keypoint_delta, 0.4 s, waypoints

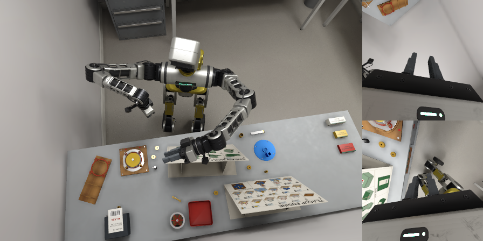R -175 1104 471, 1 100 0, -63 0 78, 22. L -44 839 169, -91 33 -24, -8 -71 -70, 31. Base. Camera 1329, 1 93 36, 100 -2 0

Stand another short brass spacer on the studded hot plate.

L541485464528439445482415454 B500500500
